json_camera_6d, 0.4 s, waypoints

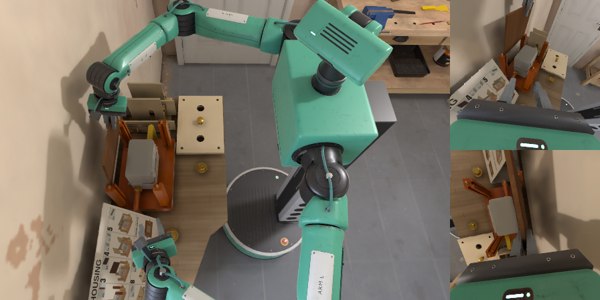R -388 -85 1027, -20 59 79, -98 -6 -20, 8. L -223 226 900, -32 -48 82, 94 -29 19, 40. Base. Camera 1283, 5 -44 -90
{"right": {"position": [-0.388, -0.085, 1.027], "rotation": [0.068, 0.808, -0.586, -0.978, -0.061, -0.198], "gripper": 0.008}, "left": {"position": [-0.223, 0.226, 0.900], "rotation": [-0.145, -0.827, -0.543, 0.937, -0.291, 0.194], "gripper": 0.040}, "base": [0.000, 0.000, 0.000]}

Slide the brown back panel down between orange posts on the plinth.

{"right": {"position": [-0.414, -0.082, 1.033], "rotation": [0.045, 0.803, -0.594, -0.998, 0.005, -0.070], "gripper": 0.000}, "left": {"position": [-0.222, 0.226, 0.899], "rotation": [-0.144, -0.828, -0.542, 0.937, -0.290, 0.195], "gripper": 0.040}, "base": [0.000, 0.000, 0.000]}
